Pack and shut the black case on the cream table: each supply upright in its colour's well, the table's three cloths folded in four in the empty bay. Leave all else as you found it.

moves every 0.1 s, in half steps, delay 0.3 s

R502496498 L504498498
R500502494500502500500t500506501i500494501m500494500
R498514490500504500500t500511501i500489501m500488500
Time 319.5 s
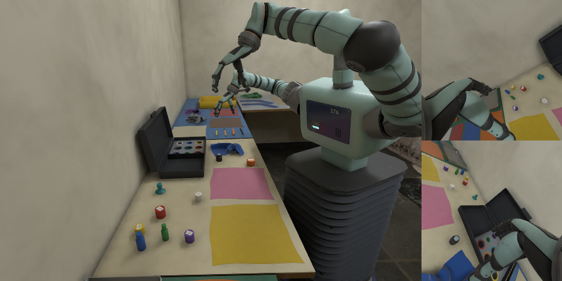C522 R518577534500600500408500461080t513490603i518589604m503590605e598553582 L515525417500600500592500539080t513510603i518411604m503410605e580501368

R491534478500508500500t500511501i500487501m500488500
R484556461500514502500t500511500i500490500m500489500
R478568455500518502500t500512501m500497500
R478570453500518500500t500501500i500500499m500498500
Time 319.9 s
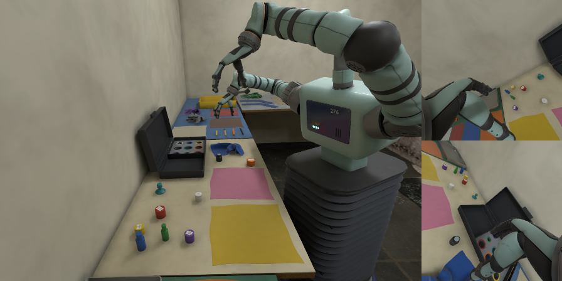C522 R517579533500600500407500462075t513495604i518582606m503584605e597553582 L515525417500600500592500539080t513510603i518411604m503410605e580501368

R480570453500518500500t500504500i500498500m500498500
R480570453500516502500t501517498i500488500m500493500
R483570463500512502500t500500499i500499500m500498500
R493566480500508502500
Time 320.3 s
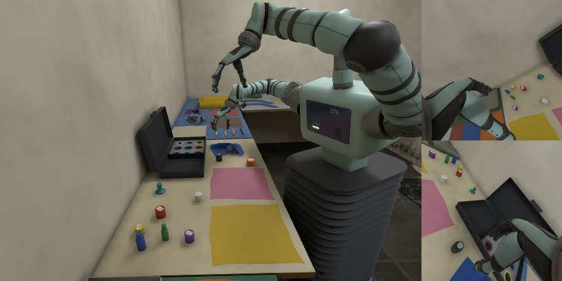C522 R511596523501600500403501475055t513506605i518574605m503575605e588551582 L515525417500600500592500539080t513510603i518411604m503410605e580501368

R498552490 L504496500
R502532496t500495500
R502514500
hold
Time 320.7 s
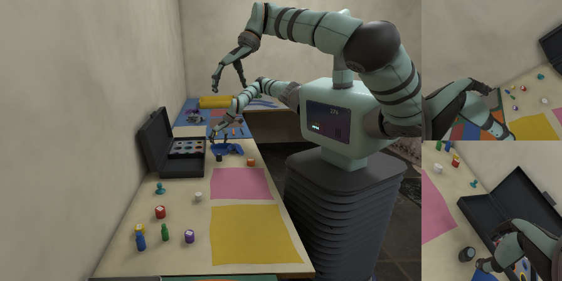C522 R508611516500600501401500483050t513509604i518571605m503572605e575549579 L515525417500600500592500539080t513510603i518411604m503410605e580501368

hold
hold
hold
R504496498
R504494498
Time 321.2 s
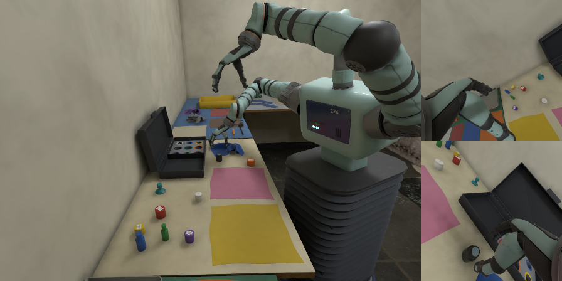C522 R508615516500600500401500483054t513506604i518572605m503572605e573549578 L515525417500600500592500539080t513510603i518411604m503410605e580501368

hold
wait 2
R504502498t500506500i500494500m500495500
R504512498
R502526496m500495500
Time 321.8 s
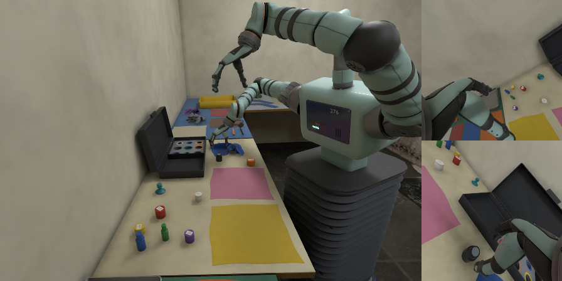C522 R508614516500600500401500483054t513506604i518572605m503572605e573549578 L515525417500600500592500539080t513510603i518411604m503410605e580501368

R500538496t500510499i500494499m500497499
R500538494498500500500t500501500i500499500m500499500
R500532496i500501500
R502522498
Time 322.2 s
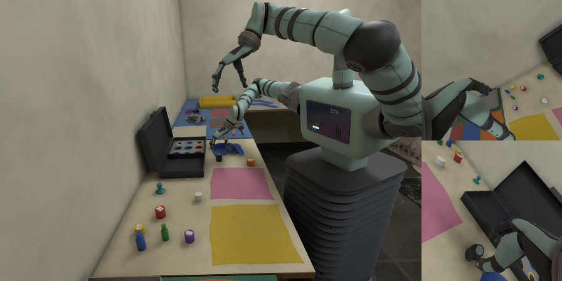C522 R508618515500600500401500483044t513511604i518567605m504568605e571550578 L515525417500600500592500539080t513510603i518411604m503410605e580501368

R504512498
R502502498
hold
hold
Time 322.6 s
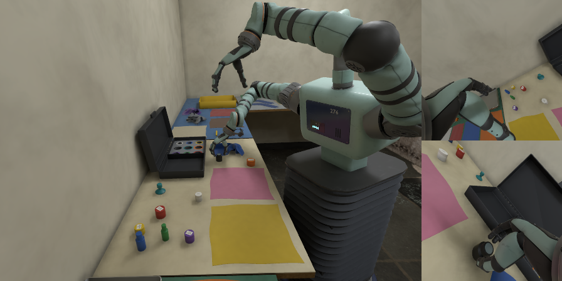C522 R508626515500600499401500483041t513513604i518566605m504567605e569554577 L515525417500600500592500539080t513510603i518411604m503410605e580501368

Rt500503500i500498500m500497500
Rt500505500i500495500m500495500
Rm500495500
Rt500504500i500496500m500495500
Rt500504500i500496500m500495500
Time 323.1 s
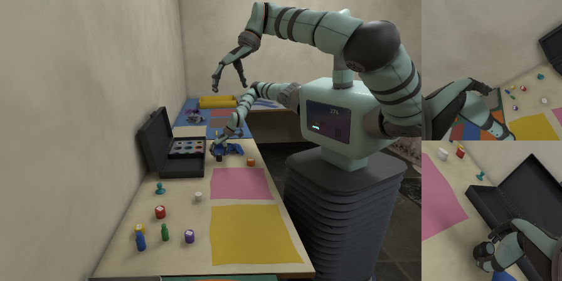C522 R508627515500600499401500483039t513513604i518566605m504565605e569554577 L515525417500600500592500539080t513510603i518411604m503410605e580501368

Ri500496500m500495500
Rt500504500i500496500m500495500
Rt500504500i500496500m500495500
Rt500504500i500496500m500495500
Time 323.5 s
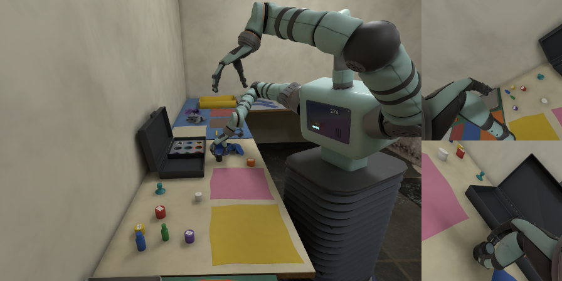C522 R508627515500600499401500483028t513519604i518560605m504559605e569554577 L515525417500600500592500539080t513510603i518411604m503410605e580501368

Rt500499500i500496500m500500499
Ri500496500m500500499
Ri500496501
Rt500502500i500501500
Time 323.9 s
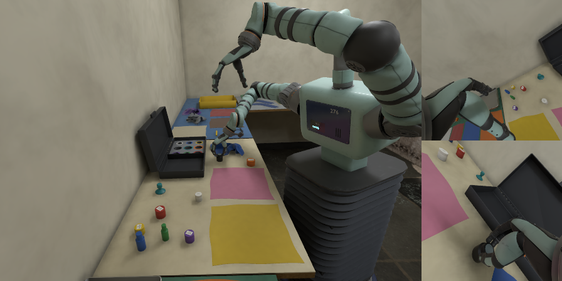C522 R508627515500600499401500483021t513521605i518555605m504555606e569554577 L515525417500600500592500539080t513510603i518411604m503410605e580501368

Rt500507499i500499499m500499500
Rt500508499i500498499m500498500
Ri500496499
Rt500507499i500495499m500496499
